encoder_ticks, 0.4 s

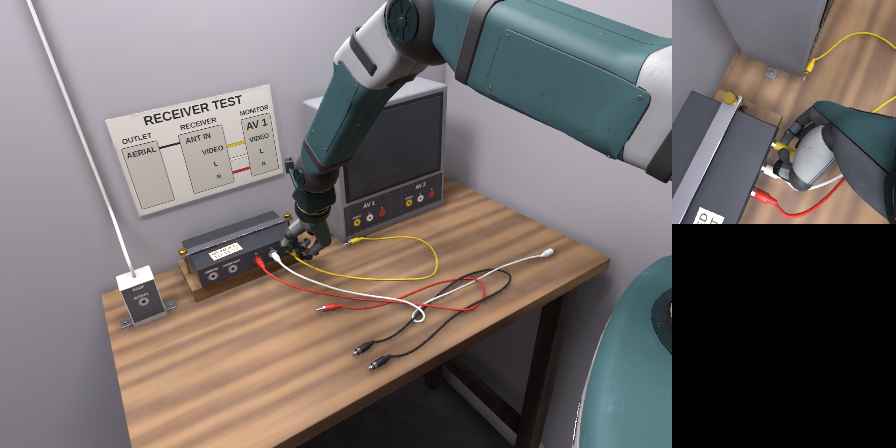R joints 16 66 75 20 115, 717 -166 41, 63 38 -67, -32 -66 -68, 0, tips 14 36 106, 18 56 109, 6 45 63. Torso joints 717. Camera 151 368 568, 54 -66 -52, -80 -59 -8
2233,2799,2900,2280,3354,0,14,36,106,18,56,109,6,45,63,717

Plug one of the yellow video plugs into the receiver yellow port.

2233,2795,2907,2272,3353,0,20,54,96,22,38,96,6,45,64,717
